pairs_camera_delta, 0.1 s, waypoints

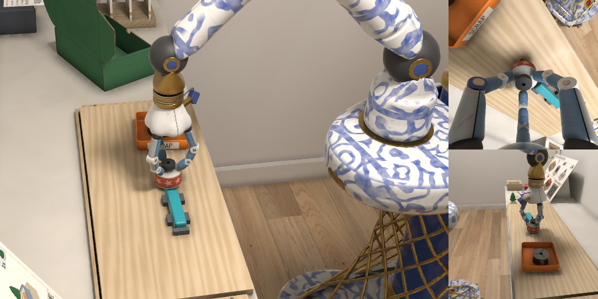R -117 26 1545, -5 80 59, 47 54 -70, 38, tips 0 -26 146, 24 14 146, -23 13 147. Base. Camera 1019, 5 -80 -59

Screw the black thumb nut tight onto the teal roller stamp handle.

position x=+0 y=+0 z=+0 rotation rx=+1.9 ry=-29.5 rz=-21.9 grip=-11 thumb thumb_x=+0 thumb_y=+6 thumb_z=+0 index index_x=-4 index_y=-2 index_z=+0 middle middle_x=+6 middle_y=-4 middle_z=+0 | base forward=+0 left=+0 turn_left=+0.0
